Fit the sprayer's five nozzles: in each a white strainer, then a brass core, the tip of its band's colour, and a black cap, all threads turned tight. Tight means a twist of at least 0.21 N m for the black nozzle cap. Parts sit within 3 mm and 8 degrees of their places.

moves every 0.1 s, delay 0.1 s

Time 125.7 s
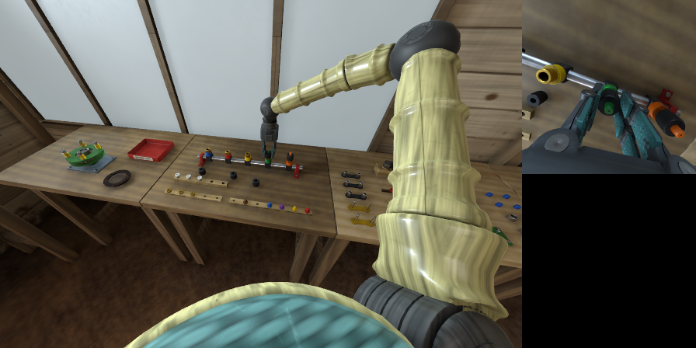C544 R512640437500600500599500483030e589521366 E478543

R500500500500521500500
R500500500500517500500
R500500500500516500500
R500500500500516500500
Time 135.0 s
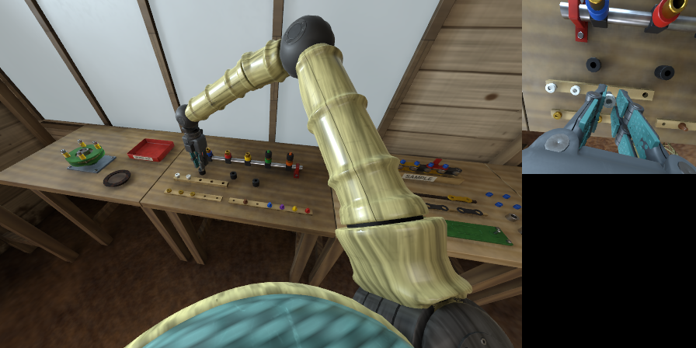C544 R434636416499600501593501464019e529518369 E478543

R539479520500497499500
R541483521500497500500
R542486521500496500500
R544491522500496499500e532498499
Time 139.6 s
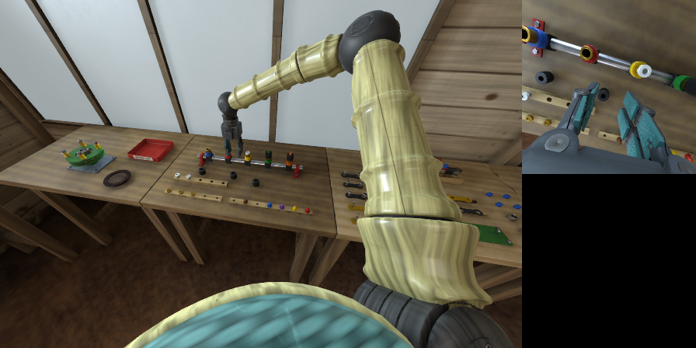C544 R468632427500600501598501482044e558517370 E478543

R460507466
R460510466
R461512466e463497496
R461515467e462500496
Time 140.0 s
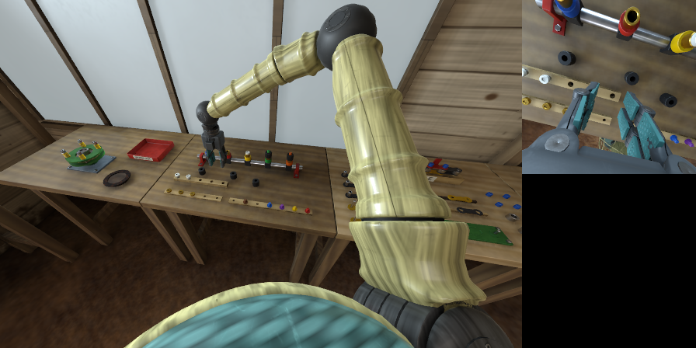C544 R450635413500600500598500482044e545515369 E478543

R461517468500500500500
R463521469
R466524471
R472524476
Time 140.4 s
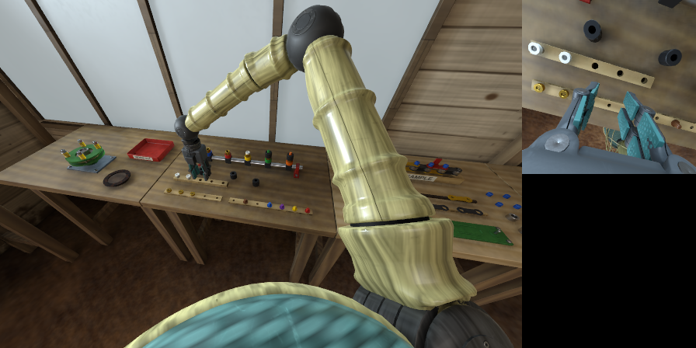C544 R433643398500600500598500482044e528516368 E478543

R479523482
R487518489
R493513493
R497508497
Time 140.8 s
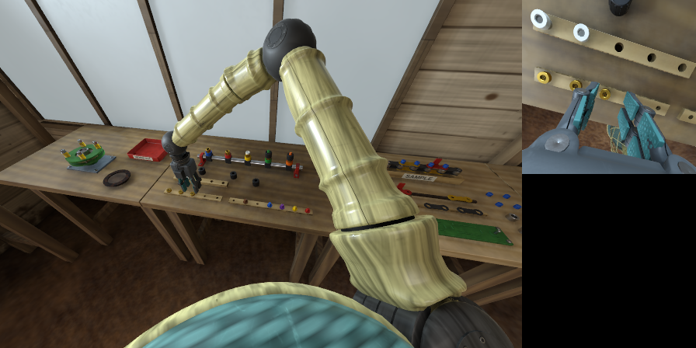C544 R424653390500600500598500482044e517521367 E478543

R498504499
hold
R500500499
hold
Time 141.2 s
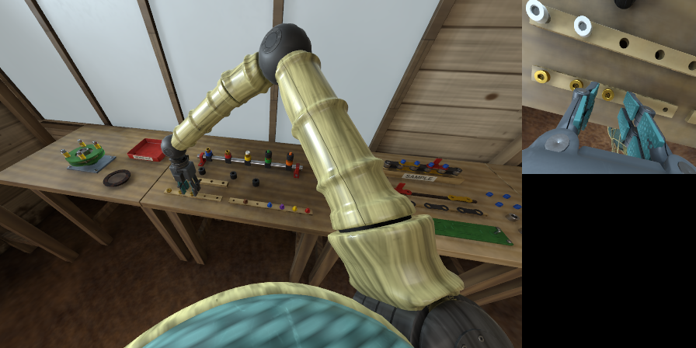C544 R422655389500600500598500482044e515522367 E478543

hold
hold
R499503501
R499506501
R499510501
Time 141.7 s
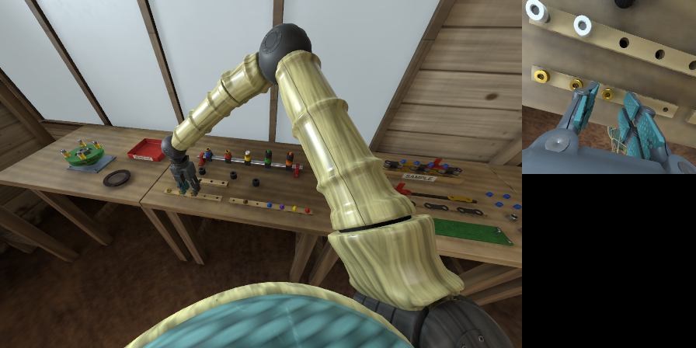C544 R422656389499600500598501482044e515522367 E478543

R500511501
R500509500
R500504500
R500501500
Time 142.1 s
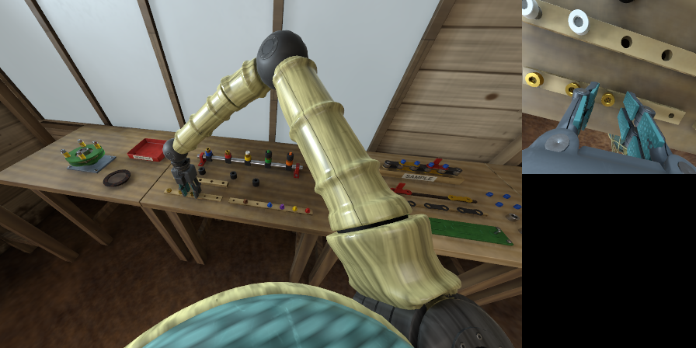C544 R422660390500600500598500482044e514525368 E478543

R500500500500500499470
hold
R499500499500500500500
hold
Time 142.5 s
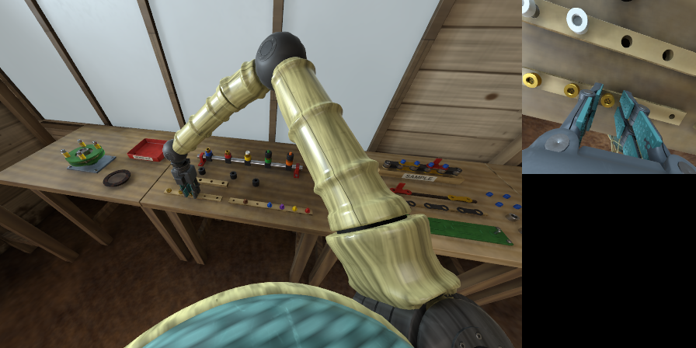C544 R422660390500600500598500482021e513525368 E478543

hold
hold
R500494499
R501488500
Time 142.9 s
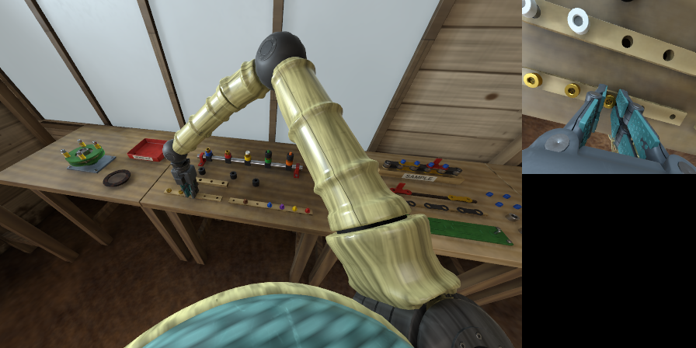C544 R422660390500600500598500482019e513525368 E478543

R507477505
R514469511
R522464518
R529464523
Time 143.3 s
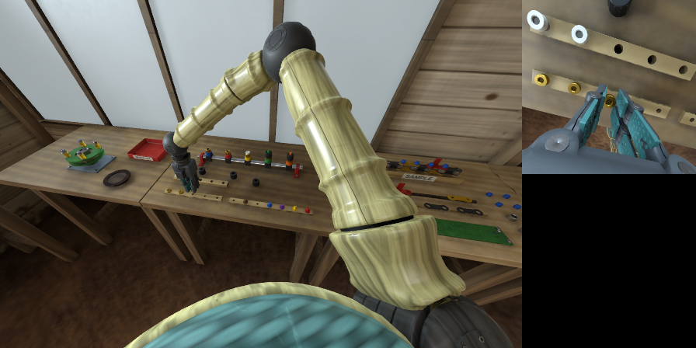C544 R425651392500600500598500482019e519520368 E478543

R533468527e536485500
R536473530e536489501
R538478532e537494502
R539482533e536497502
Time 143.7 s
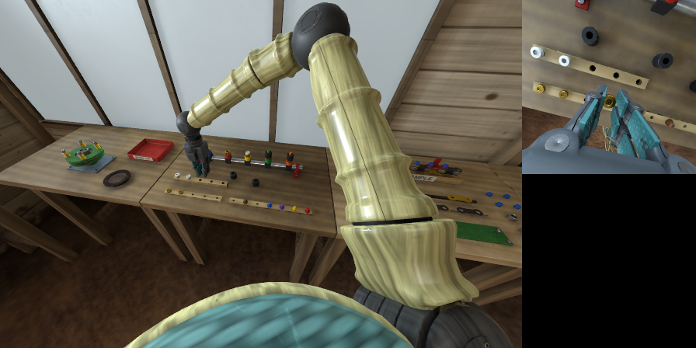C544 R439638404500600500598500482019e535514368 E478543

R540486534e534500502
R540488534e533502502
R541491534e532504502
R542494535e530505502
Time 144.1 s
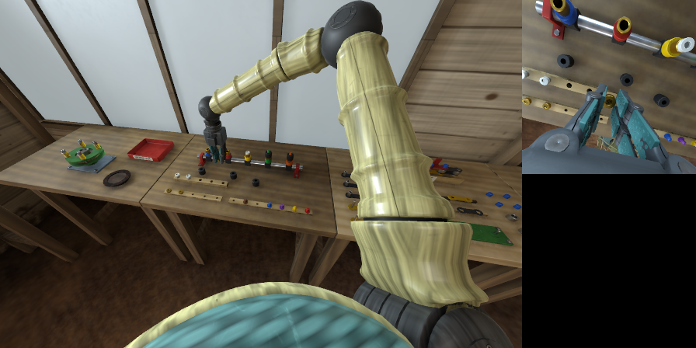C544 R457631418500600500598500482019e551514369 E478543

R542498535500500500500e528508503
R540501534
R534505529
R527507523
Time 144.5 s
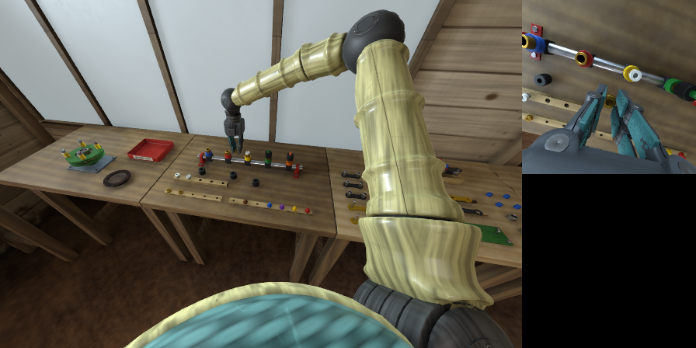C544 R476630434500600500598500482019e563518370 E478543

R518508515
R511507509
R505505504
R502502502
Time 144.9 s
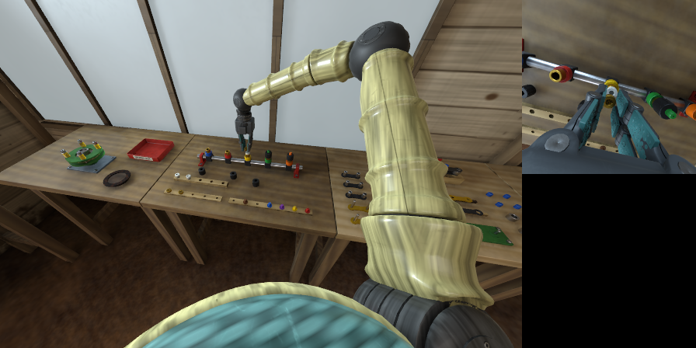C544 R485633441500600500598500482019e568522372 E478543

hold
hold
hold
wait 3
R500504500
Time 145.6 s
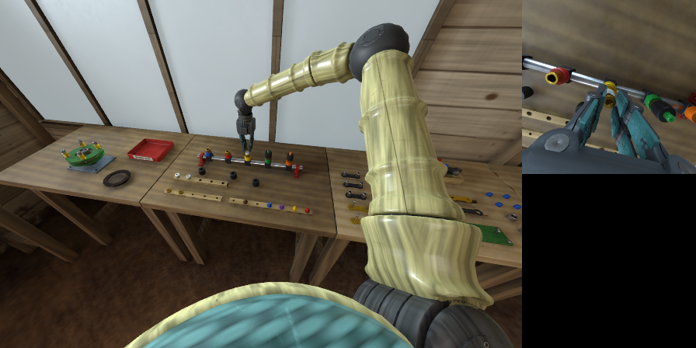C544 R485634442500600500598500482019e568522372 E478543

R500507500
R499508500
R499506499
R500505499
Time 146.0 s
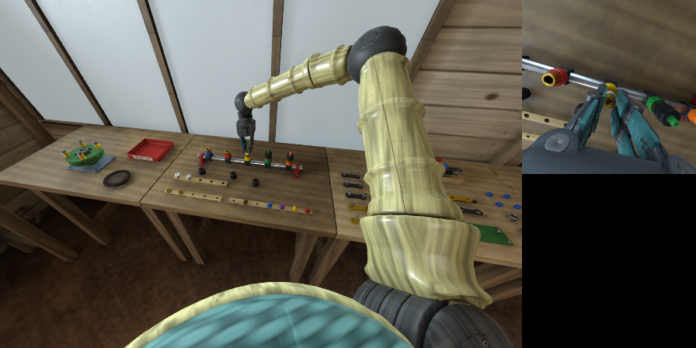C544 R485637442500600500598500482019e568523372 E478543

R500503499
R500502500
hold
hold
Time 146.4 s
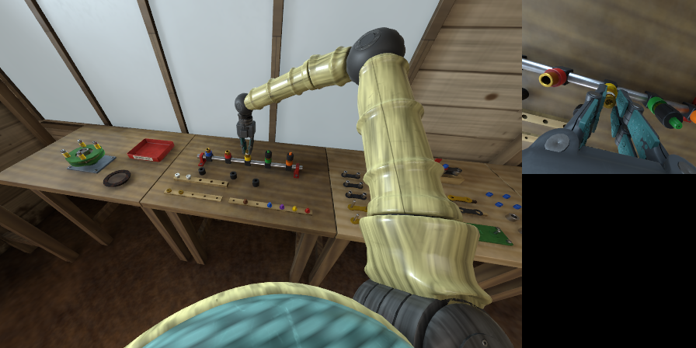C544 R485638442500600500598500482019e567524373 E478543

hold
hold
R500500500500500500525
hold
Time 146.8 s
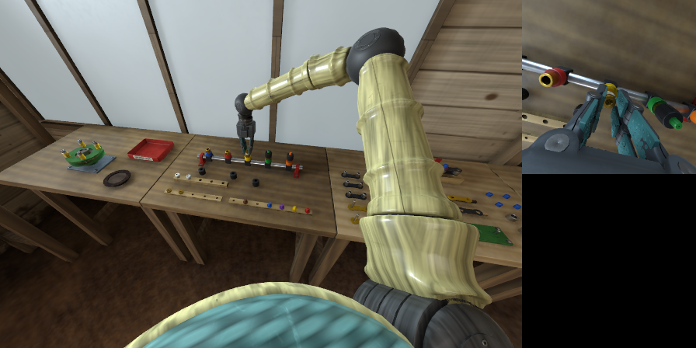C544 R485638442500600500598500482019e567524373 E478543

hold
R499498499
R499493499
R501489498
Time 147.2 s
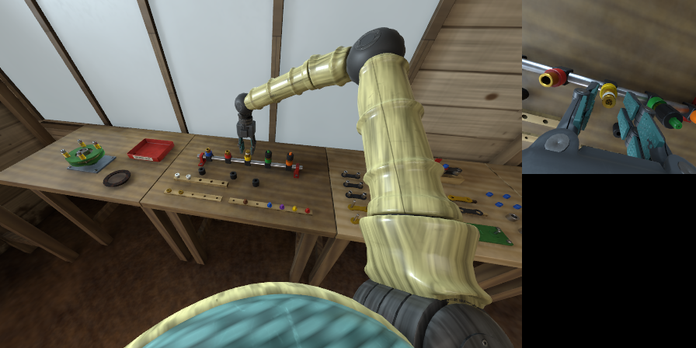C544 R485637442500600500598500482044e568524373 E478543

R508484489
R515480478
R523481468
R528487461
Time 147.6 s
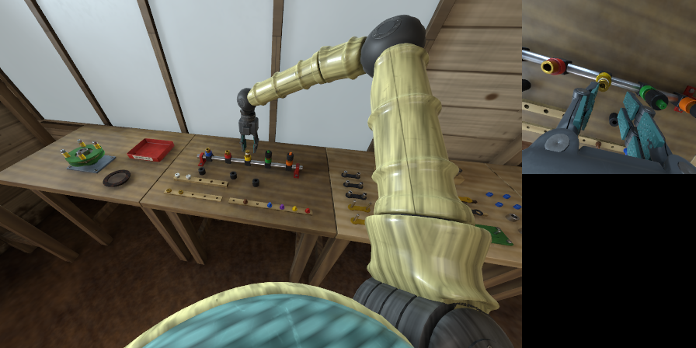C544 R490630436500600500598500482044e573519369 E478543

R531495458
R531500457
R531503457
R531505457
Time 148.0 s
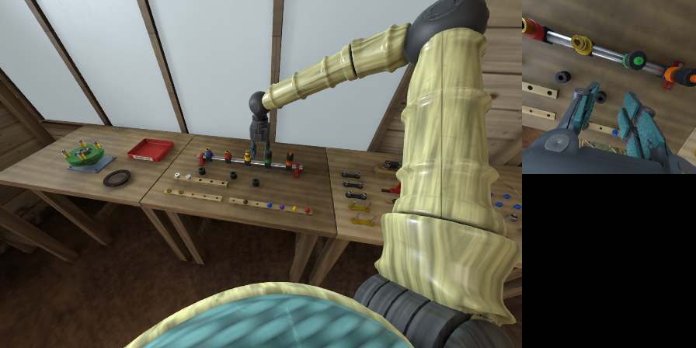C544 R503628418500600501598501482044e590512361 E478543

R530508457
R530511458e530494481
R530513459
R530515459
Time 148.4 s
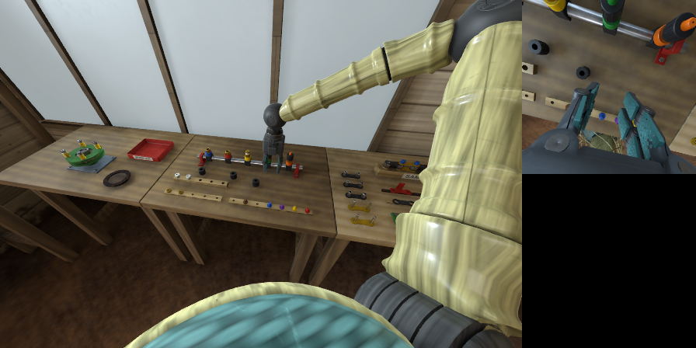C544 R517632399499600500598501482044e605509352 E478543

R530517459
R529519460
R527521462
R526524464
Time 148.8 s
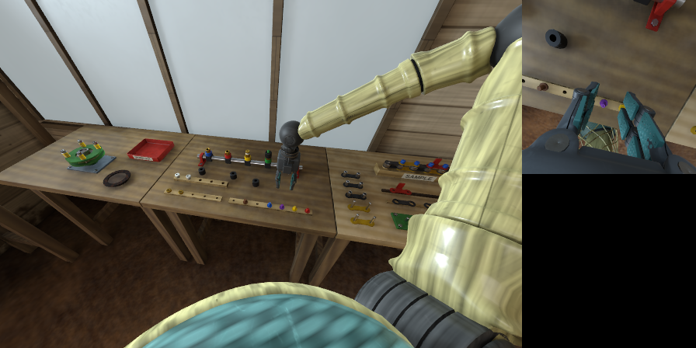C544 R529640382499600500598501482044e617509344 E478543

R521524470
R516522477
R510517486
R505512492
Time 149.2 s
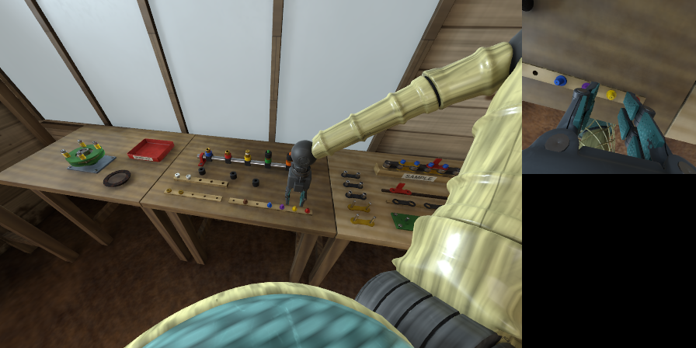C544 R538650370500600500598500482044e625513341 E478543

R502507496
R501504498
hold
hold
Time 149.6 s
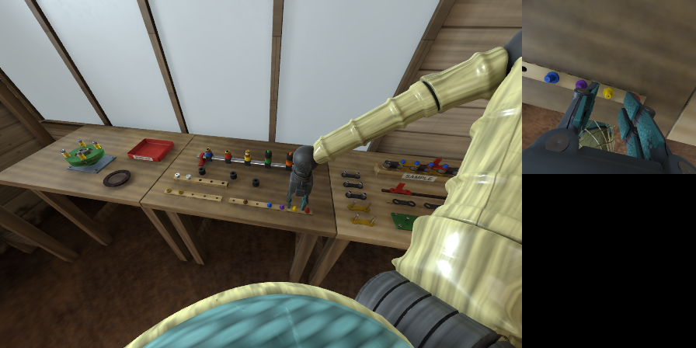C544 R540653368500600500598500482044e625514342 E478543

R499500500
hold
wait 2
R499502500
R499504501
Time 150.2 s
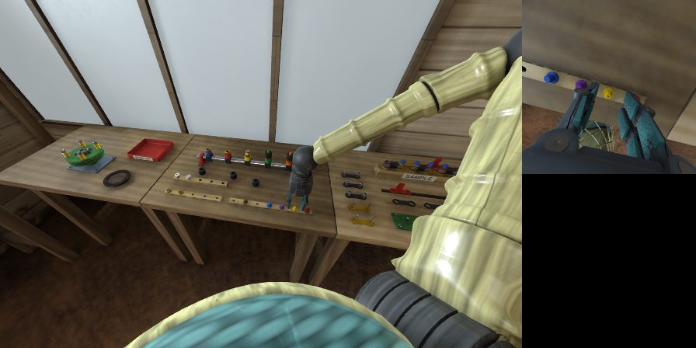C544 R539653368500600500598500482044e625514342 E478543

R499507501
R500509501
R500510500
R500510499
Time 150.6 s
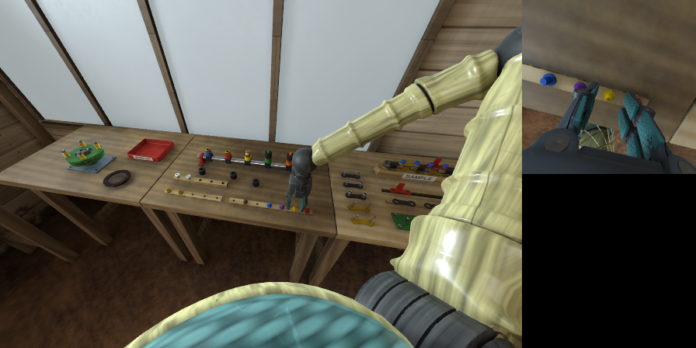C544 R539656369500600500598500482044e624515344 E478543

R499507500501500500500
R499503500
hold
hold
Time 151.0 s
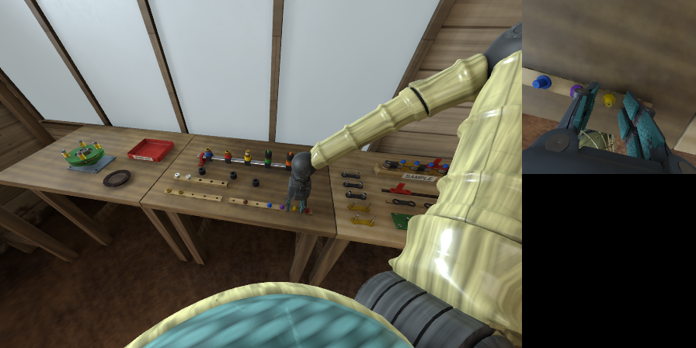C544 R539659369500600500598500482044e622517346 E478543

R500500500500500500463
hold
hold
hold
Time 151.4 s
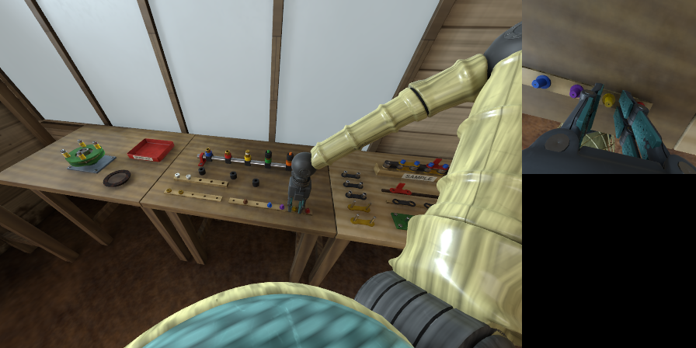C544 R539659369500600500598500482018e622517346 E478543

hold
hold
hold
hold
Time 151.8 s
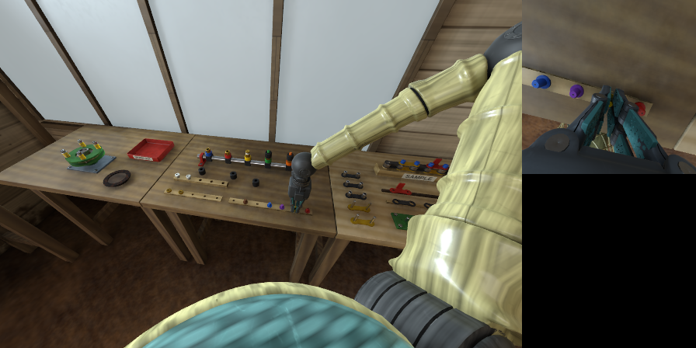C544 R539659369500600500598500482007e622517346 E478543

R499494499
R499488500500499500500e506498493
R495478506500493500500
R490470513500488500500
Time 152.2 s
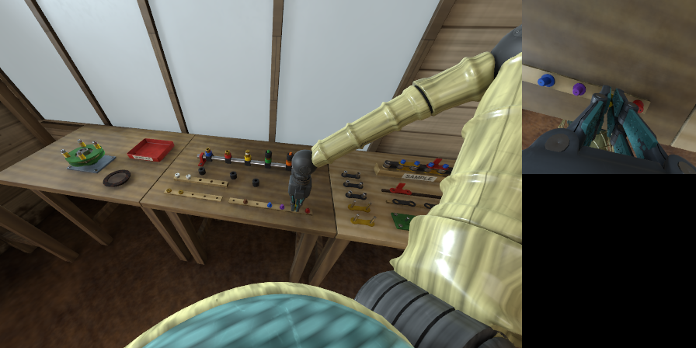C544 R539656369500600500599500484007e624516344 E478543

R483465522500485500500
R478465529500485499500
R475469533500485499500
R472473536500485500500
